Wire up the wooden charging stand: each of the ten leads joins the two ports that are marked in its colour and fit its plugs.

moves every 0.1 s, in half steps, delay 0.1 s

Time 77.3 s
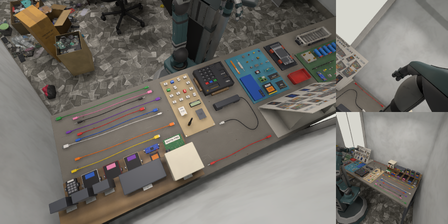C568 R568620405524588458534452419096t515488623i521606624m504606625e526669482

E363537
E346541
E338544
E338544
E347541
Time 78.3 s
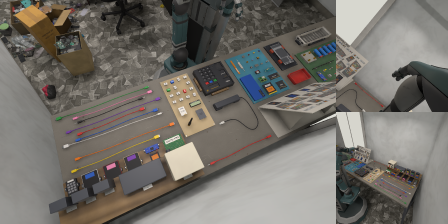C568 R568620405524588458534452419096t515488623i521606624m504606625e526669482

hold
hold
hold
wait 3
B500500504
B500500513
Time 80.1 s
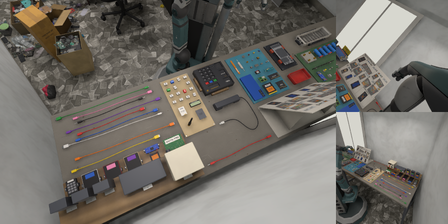C568 R595620421538588471564452440096t515488623i521606624m504606625e525669474

B500500580
B500500580
B500500578
B500500574
B500500570
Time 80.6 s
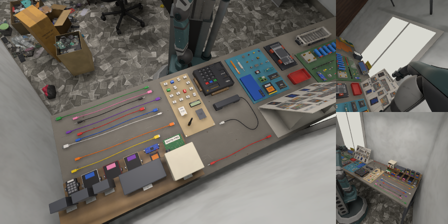C568 R609620438545588484579452461096t515488623i521606624m504606625e527669469

B500500565
B500500559
B500500551
B500500542
B500500533
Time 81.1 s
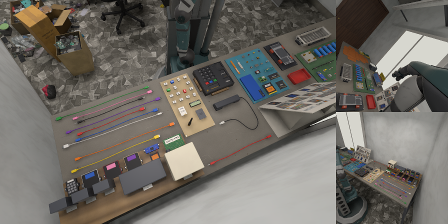C568 R616620453547588494585452479096t515488623i521606624m504606625e529669466

B500500524
R498500499 B500500514
hold
hold
B500500500
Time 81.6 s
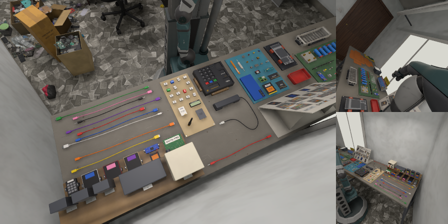C568 R617620456548588496586452483096t515488623i521606624m504606625e530669465

R500498500
R500492500e500492500
R500486500e497486500
R500480500e497478500
R500474500e500474500
R500468500e500466500
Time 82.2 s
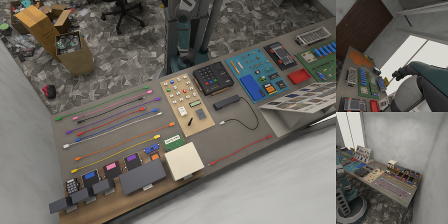C568 R617616456548588496586452483096t515488623i521606624m504606625e530665465

R500460500e500462500
R500454500e503458500
R500450500e510456498
R500448500e515456497
R501456498e506458500
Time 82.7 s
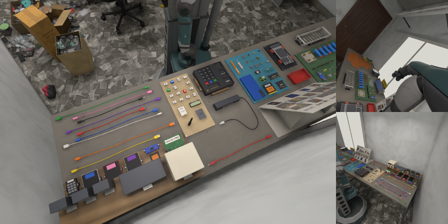C568 R617604456548588496586452483096t515488623i521606624m504606625e532653465

R498458499e500458500
R497458500e497460500
R500460500e497458500
R500460500e499458502
R500458500e503458500
